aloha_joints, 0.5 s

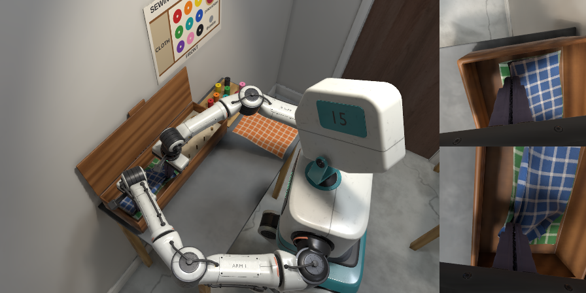R joints 102 1 -102 58 -83 83 -19, 586 0 46, 18 -4 -98, 95 -24 19, 2. L joints 97 25 -94 64 92 -82 -64, 629 165 45, 18 -5 -98, 95 -23 19, 2. Torso joints 205. Base. Camera 202 528 1107, 19 -55 -81, -94 -34 1
[1.697, 0.429, -1.637, 1.118, 1.601, -1.439, -1.119, 0.02, 1.787, 0.013, -1.782, 1.017, -1.454, 1.445, -0.337, 0.02, 0.205, 0.000, 0.000, 0.000]

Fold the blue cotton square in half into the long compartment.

[1.687, 0.433, -1.640, 1.126, 1.606, -1.454, -1.117, 0.03, 1.770, 0.013, -1.778, 1.014, -1.440, 1.452, -0.342, 0.04, 0.205, 0.000, 0.000, 0.000]
